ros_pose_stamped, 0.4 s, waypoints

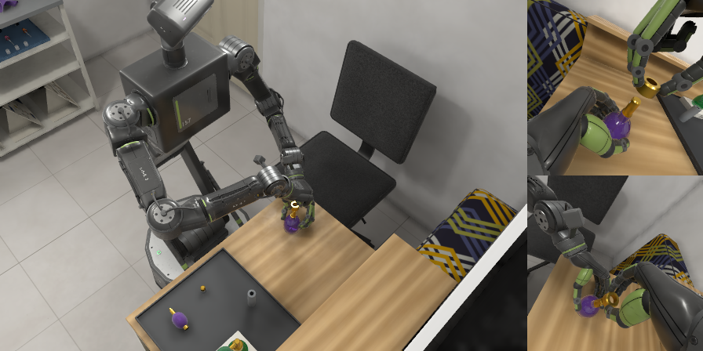R 467 60 148, 0 -2 -100, 30 95 -2, 22, tips 15 29 124, 24 65 125, 6 66 125, -10 43 56, -22 42 51. L 466 65 44, 22 -85 -49, -97 -26 1, 48, tips 15 -14 125, 21 -76 125, 4 -79 126, -13 -77 122, -28 -74 109. Base. Camera 945 -609 1332, -42 45 -79, 72 70 2
right_pose: {position: {x: 0.4670, y: 0.0603, z: 0.1481}, orientation: {x: 0.151, y: 0.989, z: -0.010, w: 0.001}}
right_gripper: {position: 0.0217}
right_thumb: {thumb_x: 0.0149, thumb_y: 0.0288, thumb_z: 0.1239}
right_index: {index_x: 0.0241, index_y: 0.0653, index_z: 0.1251}
right_middle: {middle_x: 0.0064, middle_y: 0.0655, middle_z: 0.1252}
right_ring: {ring_x: -0.0105, ring_y: 0.0432, ring_z: 0.0559}
right_little: {little_x: -0.0221, little_y: 0.0419, little_z: 0.0512}
left_pose: {position: {x: 0.4657, y: 0.0653, z: 0.0441}, orientation: {x: 0.684, y: -0.524, z: 0.401, w: 0.311}}
left_gripper: {position: 0.0480}
left_thumb: {thumb_x: 0.0154, thumb_y: -0.0141, thumb_z: 0.1245}
left_index: {index_x: 0.0208, index_y: -0.0758, index_z: 0.1253}
left_middle: {middle_x: 0.0041, middle_y: -0.0785, middle_z: 0.1255}
left_ring: {ring_x: -0.0127, ring_y: -0.0770, ring_z: 0.1220}
left_little: {little_x: -0.0279, little_y: -0.0737, little_z: 0.1090}
base: {forward: 0.0000, left: 0.0000, turn_left: 0.000}

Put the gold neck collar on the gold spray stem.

right_pose: {position: {x: 0.4668, y: 0.0606, z: 0.1449}, orientation: {x: 0.152, y: 0.988, z: -0.002, w: 0.000}}
right_gripper: {position: 0.0068}
right_thumb: {thumb_x: 0.0159, thumb_y: 0.0402, thumb_z: 0.1209}
right_index: {index_x: 0.0231, index_y: 0.0606, index_z: 0.1239}
right_middle: {middle_x: 0.0062, middle_y: 0.0570, middle_z: 0.1222}
right_ring: {ring_x: -0.0106, ring_y: 0.0428, ring_z: 0.0558}
right_little: {little_x: -0.0215, little_y: 0.0415, little_z: 0.0508}
left_pose: {position: {x: 0.4656, y: 0.0654, z: 0.0439}, orientation: {x: 0.685, y: -0.524, z: 0.400, w: 0.311}}
left_gripper: {position: 0.0330}
left_thumb: {thumb_x: 0.0154, thumb_y: -0.0339, thumb_z: 0.1215}
left_index: {index_x: 0.0202, index_y: -0.0672, index_z: 0.1237}
left_middle: {middle_x: 0.0047, middle_y: -0.0692, middle_z: 0.1236}
left_ring: {ring_x: -0.0124, ring_y: -0.0737, ring_z: 0.1216}
left_little: {little_x: -0.0278, little_y: -0.0740, little_z: 0.1090}
base: {forward: 0.0000, left: -0.0002, turn_left: 0.000}
